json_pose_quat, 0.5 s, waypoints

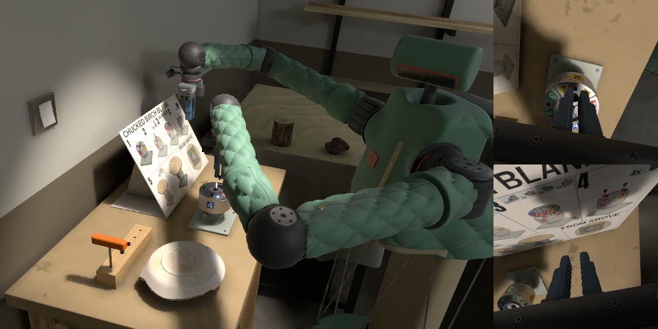R 707 -358 240, 0 0 -100, -43 -90 0, 14. L 630 -99 149, 0 0 -100, -91 41 0, 9. Camera 823 977 739, -22 -87 -45, -98 20 10
{"right": {"position": [0.707, -0.358, 0.240], "rotation": [0.002, 0.975, -0.220, -0.002], "gripper": 0.014}, "left": {"position": [0.630, -0.099, 0.149], "rotation": [0.001, 0.543, -0.840, -0.001], "gripper": 0.009}}

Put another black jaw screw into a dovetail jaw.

{"right": {"position": [0.707, -0.358, 0.241], "rotation": [0.000, 0.975, -0.221, -0.002]}, "left": {"position": [0.630, -0.100, 0.145], "rotation": [0.001, 0.540, -0.841, 0.000], "gripper": 0.000}}
